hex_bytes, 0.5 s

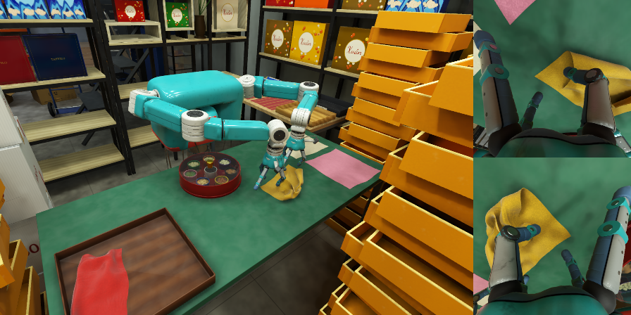R 158 595 810, 0 100 -1, -72 1 69, 51, tips 0 -32 123, 95 0 109, 0 32 123, -94 0 111. L 278 605 975, 0 100 1, 74 1 -67, 50, tips 0 32 123, 93 0 111, 0 -32 123, -95 0 110. Base. Camera 648, 2 52 85, 100 -4 0

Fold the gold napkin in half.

7E48479497F68028889958008008008008008008008008008008008007F68108E380280185B994800800800800800800800800800800800800800800800
